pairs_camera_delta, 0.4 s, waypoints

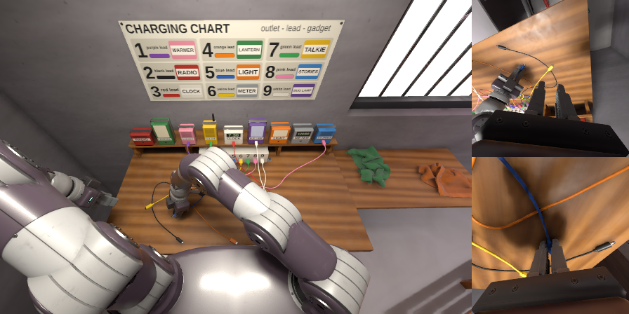R -245 234 812, -27 70 66, 49 69 -53, 11. L -417 141 642, 19 39 90, -87 -35 34, 24. Base. Head 0 52. Camera 1621, 0 -61 -79

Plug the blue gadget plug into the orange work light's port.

R: position x=+0 y=-6 z=-7 rotation rx=+0.1 ry=+0.0 rz=+0.0 grip=-10 | L: position x=+0 y=+0 z=+0
